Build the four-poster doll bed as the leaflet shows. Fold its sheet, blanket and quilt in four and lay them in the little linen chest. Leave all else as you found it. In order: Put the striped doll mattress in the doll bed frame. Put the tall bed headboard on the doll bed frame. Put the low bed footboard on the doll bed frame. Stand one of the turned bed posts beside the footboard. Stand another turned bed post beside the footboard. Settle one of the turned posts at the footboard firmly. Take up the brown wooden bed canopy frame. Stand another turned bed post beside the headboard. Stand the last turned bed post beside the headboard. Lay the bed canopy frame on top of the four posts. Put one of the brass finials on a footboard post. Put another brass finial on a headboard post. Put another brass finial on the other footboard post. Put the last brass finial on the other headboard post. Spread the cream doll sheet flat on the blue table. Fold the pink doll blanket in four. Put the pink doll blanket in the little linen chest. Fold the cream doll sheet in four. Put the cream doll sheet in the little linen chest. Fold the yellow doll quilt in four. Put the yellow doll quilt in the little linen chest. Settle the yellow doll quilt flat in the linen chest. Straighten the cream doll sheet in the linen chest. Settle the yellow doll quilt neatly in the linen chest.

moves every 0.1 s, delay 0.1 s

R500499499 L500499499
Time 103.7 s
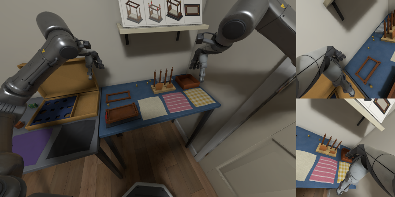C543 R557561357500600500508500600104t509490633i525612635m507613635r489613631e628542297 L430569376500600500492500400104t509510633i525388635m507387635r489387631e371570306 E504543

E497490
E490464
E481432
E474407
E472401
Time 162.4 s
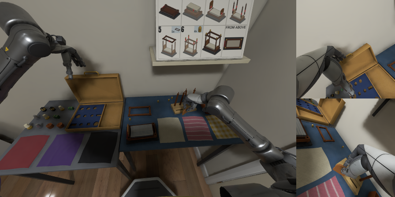C546 R559631350497600504436495576000t517542634i518559635m507549568r489547560e626617266 L411568365500600500506500400104t509510633i525388635m507387635r489387631e361569289 E496545

R471498485500482501500t501516494e496497513
R470498484499482501500t501516494e495498515
R470498484499482501500t501516494e494498517
R470498485500482501500t501516494e492498517
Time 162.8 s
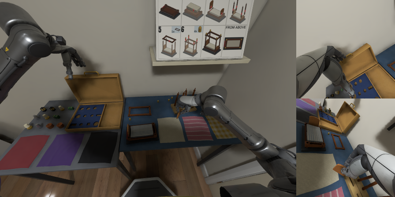C546 R547631344496600503419495558000t517542634i518559635m507549568r489547560e625616272 L411568365500600500506500400104t509510633i525388635m507387635r489387631e361569289 E496545

R470498485500482501500t501516494e491499518
R471497484500482500500t501516494e489499519
R471498484500482500500t500516494
R471498485500482500500t500516494
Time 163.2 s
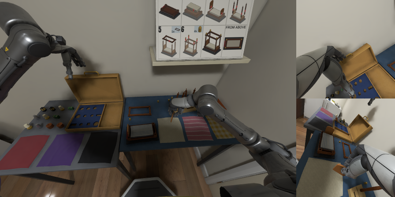C546 R535630338496600503407495535000t517542634i518559635m507549568r489547560e621616279 L411568365500600500506500400104t509510633i525388635m507387635r489387631e361569289 E496545

R470498485499482501500t500516494
R470498484499482501500t500516494
R471498484500483501500t500516494
R471498484500483500500t500516494
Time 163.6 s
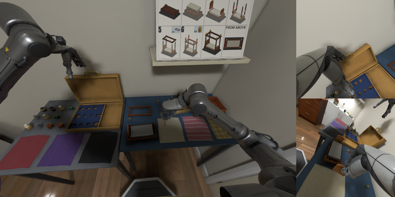C546 R523630332495600501401495511000t517542634i518559635m507549568r489547560e615616287 L411568365500600500506500400104t509510633i525388635m507387635r489387631e361569288 E496545

R473499486500483500500t500516494
R477504489500487500500t500516494
R482509492500492501500t500516494e483509506
R488512495t500516494
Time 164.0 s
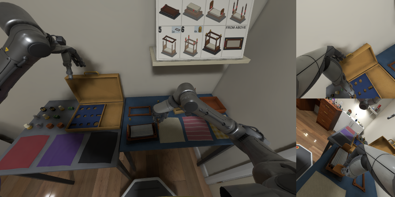C546 R512631327495600500401495490000t517542634i518559635m507549568r489547560e608617294 L411568365500600500506500400104t509510633i525388635m507387635r489387631e361569288 E496545

R493511497t500516494
R497507499t500516494
R500502500500500500500t500516494
Rt500516494
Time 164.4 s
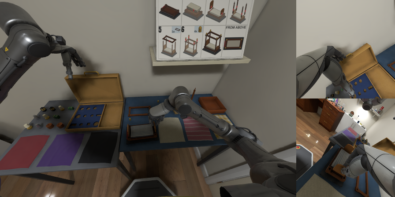C546 R509635327495600500401495488000t517542634i518559635m507549568r489547560e606619293 L411568365500600500506500400104t509510633i525388635m507387635r489387631e361569288 E496545

R501499499t500516494
Rt500516494
Rt500516494
Rt500516494
Rt500516494
Rt500516494
Rt500516494
Rt500516494
Rt500516494
R502500499500500501500t500516494
R502502499500501503500t500516494
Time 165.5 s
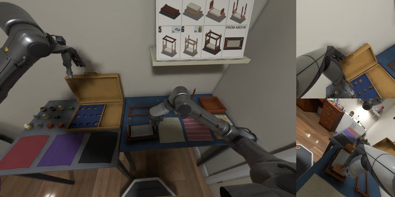C546 R509635327494600500401494488000t517542634i518559635m507549568r489547560e607619293 L411568365500600500506500400104t509510633i525388635m507387635r489387631e361569288 E496545

R502503499500501504500t500516494
R502503500500501504500t500516494
R502503500500500503500t499516494
R501504499t499516494
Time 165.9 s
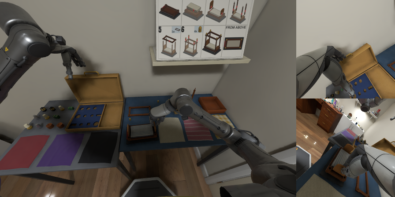C546 R510636327489599499401489489000t517542634i518559635m507549568r489547560e608621289 L411568365500600500506500400104t509510633i525388635m507387635r489387631e361569289 E496545

R501503499t499516494
Rt499516494
R500500499t499516494
Rt499516494
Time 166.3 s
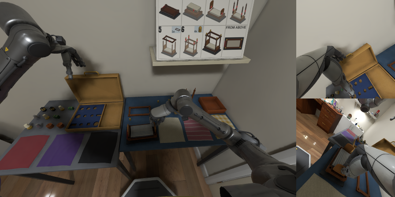C546 R510637327489599499401489489000t517542634i518559635m507549568r489547560e608621289 L411568365500600500506500400104t509510633i525388635m507387635r489387631e361569288 E496545

Rt499516494
R501500499t499516494
R500501499t499516494
R500503499t499516494
R500503499t499516494
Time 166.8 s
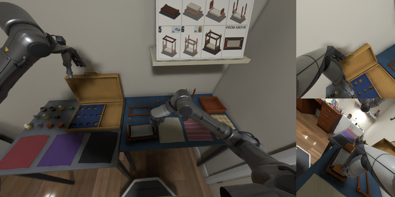C546 R509638327489599499401489489000t517542634i518559635m507549568r489547560e608621288 L411568365500600500506500400104t509510633i525388635m507387635r489387631e361569289 E496545

R500503500t499516494
R500503500t499516494
R501503499t499516494
R501503499t499516494
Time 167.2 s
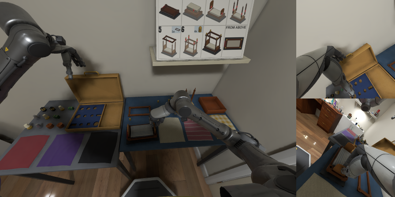C546 R509640327489599499401489489000t517542634i518559635m507549568r489547560e608622288 L411568365500600500506500400104t509510633i525388635m507387635r489387631e361569288 E496545

R501502499t499516494
R500502499t499516494
R500503499t499516494
R500503499t499516494
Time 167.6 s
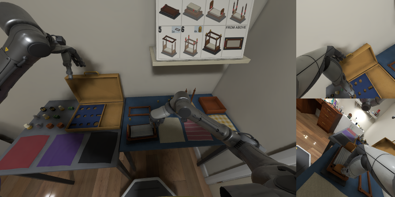C546 R509641327489599499401489489000t517542634i518559635m507549568r489547560e608622287 L411568365500600500506500400104t509510633i525388635m507387635r489387631e361569289 E496545

R501503499t499516494
R501503499t499516494
R501503499t499516494
R500503499t499516494
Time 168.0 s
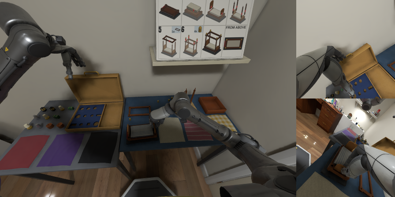C546 R509642327489599500401489489000t517542634i518559635m507549568r489547560e608623287 L411568365500600500506500400104t509510633i525388635m507387635r489387631e361569289 E496545

R500503499t499516494
Rt499516494
R501499499t499516494
Rt499516494
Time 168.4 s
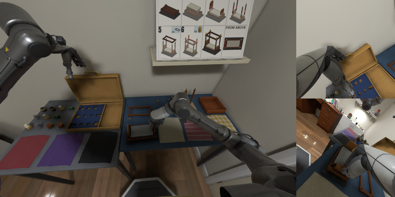C546 R509642327489599500401489489000t517542634i518559635m507549568r489547560e608623287 L411568365500600500506500400104t509510633i525388635m507387635r489387631e361569289 E496545

Rt499516494
R500500499t498516494
Rt498516494
Rt498516494
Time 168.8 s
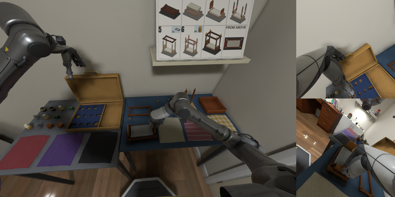C546 R509642327489599499401489489000t517542634i518559635m507549568r489547560e607623287 L411568365500600500506500400104t509510633i525388635m507387635r489387631e361569289 E496545

R501500499t499510497i502490497
Rt500502500i500498500
Rt500499500i500501500
hold
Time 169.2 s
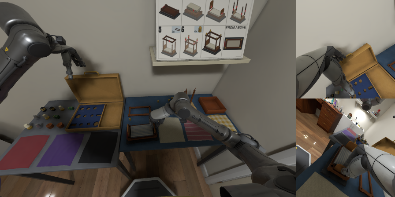C546 R509642327489599499401489489000t517541635i517560636m507549568r489547560e608623287 L411568365500600500506500400104t509510633i525388635m507387635r489387631e361569289 E496545

Rt500499499
Ri500501500
Rt499496500i499504500
Rt499492500i499509499m500500502r500498504
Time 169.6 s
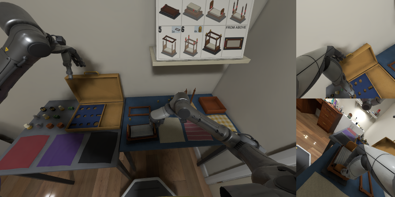C546 R509643327489599499401489489000t517539634i517562635m507549568r489547560e608623287 L411568365500600500506500400104t509510633i525388635m507387635r489387631e361569289 E496545

Ri499507500m500499508r500497507
Rt499496500m500499505r500497507
Rm500497505r500499506
Rm500498504
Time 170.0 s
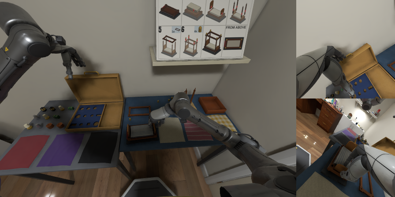C546 R509643327489599499401489489010t516532634i516569635m507547574r489543569e608623287 L411568365500600500506500400104t509510633i525388635m507387635r489387631e361569289 E496545

Rr500500502
Rm500500502r500500501
Rm500501502r500500501
R501497499
R501491499
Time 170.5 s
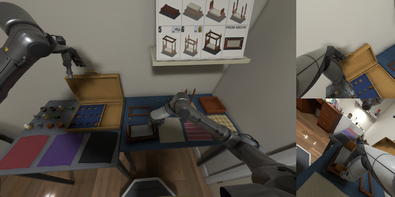C546 R509642327489599499401489489009t516532634i516569635m507546579r489543571e608623287 L411568365500600500506500400104t509510633i525388635m507387635r489387631e361569289 E496545

R502484500500501500500m499501502
R505478501500502500500
R511477503500505499500t500498500i500502500
R520482506500511498500
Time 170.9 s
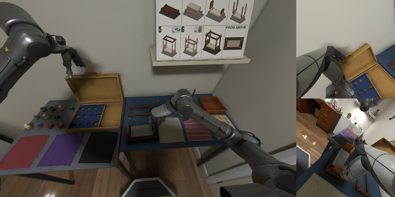C546 R512635328490599500401490492010t515532634i517570635m507547580r489543571e610619289 L411568365500600500506500400104t509510633i525388635m507387635r489387631e361569288 E496545

R528488508499516498500t500497500i500503500
R532492509499517497500
R531493509500517497500t500498500i500503500e516496486
R528494509500515497500t500498500e513497487
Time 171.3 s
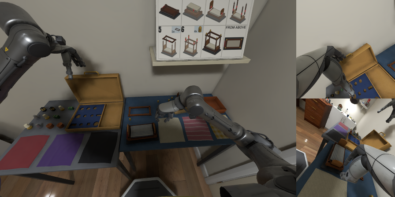C546 R523631332493600501401493515015t515529634i517572635m506547581r489543571e617616284 L411568365500600500506500400104t509510633i525388635m507387635r489387631e361569289 E496545

R522495507500512498500t500498500i500502500
R517496505500509498500
R511497503500506498500i499501500
R506499501500503499500
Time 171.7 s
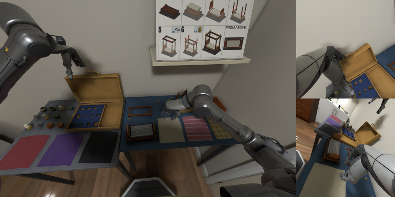C546 R531629334496600501404496529017t515527634i517574635m506547581r489543571e621615280 L411568365500600500506500400104t509510633i525388635m507387635r489387631e361569289 E496545

hold
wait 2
Rt500499500i500501500
R500499499t499493502i501509502m500501508
Rt497481502i503521502m499507528
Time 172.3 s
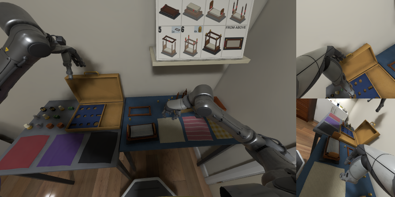C546 R531629334496600501405496530019t515526634i516575636m506547581r489543571e621615280 L411568365500600500506500400104t509510633i525388635m507387635r489387631e361569289 E496545

Rt495471500i506529500m498534548
Rt496472497i505524498m500559542
Ri506516497m501548523
Rt499492498m502528503
